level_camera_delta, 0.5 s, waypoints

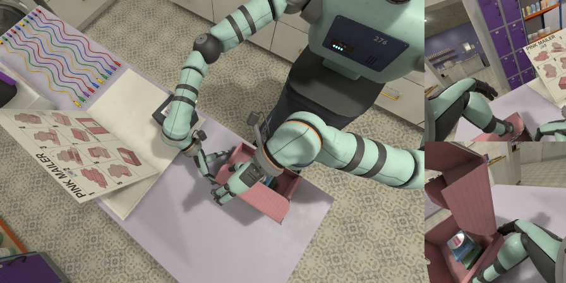R -18 679 144, 85 53 5, -17 36 -92, 81, tips 13 -11 103, 17 89 104, 3 89 105. L -16 497 74, -44 89 10, 55 17 82, 56, tips 13 -5 105, 18 -73 105, 4 -74 105. Base. Camera 1591, -8 94 33, 100 9 0

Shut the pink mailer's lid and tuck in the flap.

R500500500t500500500m500500500 L547557570528499481500t500499499i500500500m500500500 B500500500
